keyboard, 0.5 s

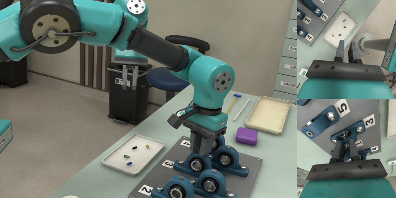R 165 434 765, -1 100 0, -72 -1 69, 20. L -29 339 933, 2 78 -63, -100 -1 -4, 16. Camera 521, 3 38 93, 100 -7 0

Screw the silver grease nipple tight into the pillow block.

R> a8 r40 w1
